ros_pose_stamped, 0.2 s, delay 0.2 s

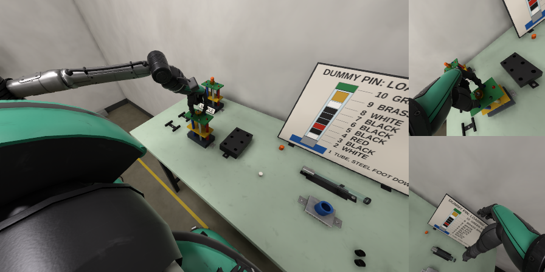R 564 -88 1314, 0 0 -100, 100 0 0, 96, tips 15 -12 123, 21 106 124, 4 106 125, -13 107 122, -28 104 102. L 417 356 1013, 1 -1 -100, -100 5 -1, 9, tips 1 -30 124, 29 -64 125, 7 -45 69, -10 -40 63, -22 -41 56. Base. Head 39 43. Camera 101 52 1337, 51 45 -73, 62 -78 -5
right_pose: {position: {x: 0.5640, y: -0.0877, z: 1.3140}, orientation: {x: -0.707, y: -0.707, z: 0.001, w: 0.001}}
right_gripper: {position: 0.0960}
right_thumb: {thumb_x: 0.0149, thumb_y: -0.0120, thumb_z: 0.1231}
right_index: {index_x: 0.0211, index_y: 0.1056, index_z: 0.1242}
right_middle: {middle_x: 0.0039, middle_y: 0.1063, middle_z: 0.1253}
right_ring: {ring_x: -0.0125, ring_y: 0.1067, ring_z: 0.1216}
right_little: {little_x: -0.0282, little_y: 0.1044, little_z: 0.1022}
left_pose: {position: {x: 0.4174, y: 0.3563, z: 1.0129}, orientation: {x: -0.689, y: 0.725, z: -0.004, w: 0.000}}
left_gripper: {position: 0.0090}
left_thumb: {thumb_x: 0.0007, thumb_y: -0.0303, thumb_z: 0.1242}
left_index: {index_x: 0.0288, index_y: -0.0640, index_z: 0.1253}
left_middle: {middle_x: 0.0069, middle_y: -0.0446, middle_z: 0.0690}
left_ring: {ring_x: -0.0097, ring_y: -0.0401, ring_z: 0.0629}
left_little: {little_x: -0.0217, little_y: -0.0409, little_z: 0.0556}
base: {forward: 0.0000, left: 0.0000, turn_left: 0.000}
head: {pan: 0.675, tilt: 0.756}

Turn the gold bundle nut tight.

right_pose: {position: {x: 0.5637, y: -0.0878, z: 1.3141}, orientation: {x: -0.707, y: -0.707, z: 0.001, w: 0.001}}
left_pose: {position: {x: 0.4171, y: 0.3560, z: 1.0130}, orientation: {x: -0.688, y: 0.725, z: -0.004, w: 0.000}}
left_thumb: {thumb_x: 0.0153, thumb_y: -0.0325, thumb_z: 0.1235}
left_index: {index_x: 0.0161, index_y: -0.0620, index_z: 0.1244}
left_middle: {middle_x: 0.0069, middle_y: -0.0447, middle_z: 0.0683}
left_ring: {ring_x: -0.0098, ring_y: -0.0401, ring_z: 0.0631}
left_little: {little_x: -0.0214, little_y: -0.0410, little_z: 0.0551}
base: {forward: 0.0001, left: 0.0000, turn_left: 0.000}
